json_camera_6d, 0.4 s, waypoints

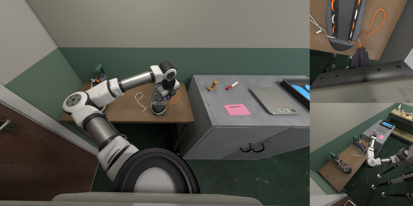R 87 -30 632, 15 49 86, 85 -51 15, 5. Base. Camera 602, 0 -63 -77
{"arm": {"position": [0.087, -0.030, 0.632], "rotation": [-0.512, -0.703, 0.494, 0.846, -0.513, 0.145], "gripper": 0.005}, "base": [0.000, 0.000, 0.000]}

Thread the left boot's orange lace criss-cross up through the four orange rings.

{"arm": {"position": [0.062, -0.031, 0.642], "rotation": [-0.882, -0.273, 0.384, 0.372, -0.904, 0.212], "gripper": 0.000}, "base": [0.000, 0.000, 0.000]}
